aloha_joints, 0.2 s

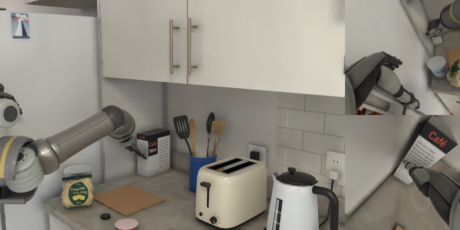R joints -43 136 33 70 -80 42 -115, 743 -412 93, 5 21 -98, 78 -62 -9, 25, tips 47 87 62, 22 121 81, 4 129 86, -15 122 82, -33 104 71. L joints 153 22 -73 125 95 -92 104, 377 -58 370, 18 -17 -97, -97 13 -21, 81, tips 13 10 103, 18 -89 104, 3 -90 105, -11 -90 102, -24 -88 86. Torso joints 215. Camera -873 -655 596, 98 2 -17, 2 -100 0
[2.663, 0.378, -1.274, 2.186, 1.667, -1.609, 1.809, 1.00, 0.013, 0.010, 0.103, 0.018, -0.089, 0.104, 0.003, -0.090, 0.105, -0.011, -0.090, 0.102, -0.024, -0.088, 0.086, -0.758, 2.370, 0.582, 1.221, -1.395, 0.726, -2.004, 0.31, 0.047, 0.087, 0.062, 0.022, 0.121, 0.081, 0.004, 0.129, 0.086, -0.015, 0.122, 0.082, -0.033, 0.104, 0.071, 0.215]

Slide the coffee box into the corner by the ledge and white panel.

[2.664, 0.378, -1.273, 2.187, 1.668, -1.610, 1.810, 1.00, 0.013, 0.010, 0.103, 0.018, -0.089, 0.104, 0.003, -0.090, 0.105, -0.011, -0.090, 0.102, -0.024, -0.088, 0.086, -0.711, 2.355, 0.548, 1.304, -1.447, 0.706, -1.920, 0.32, 0.046, 0.087, 0.063, 0.022, 0.121, 0.081, 0.004, 0.130, 0.083, -0.015, 0.122, 0.082, -0.034, 0.105, 0.070, 0.215]
